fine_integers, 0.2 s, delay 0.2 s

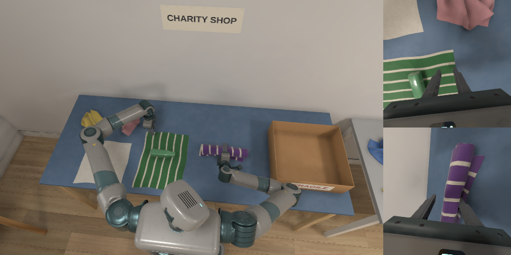R 604 -188 868, 85 1 -52, -52 0 -85, 72. L 684 289 903, 0 0 -100, 100 0 0, 39. Base. Camera -100 -79 2245, 53 7 -85, 11 -99 -2
60417,-18810,86815,-16032,15962,-8873,7235,68422,28930,90281,22171,22243,95,3880,0,0,0

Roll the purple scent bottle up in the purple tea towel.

59948,-18851,87063,-16069,15995,-8845,7323,68485,28890,90234,22178,22246,92,3880,-3,0,1
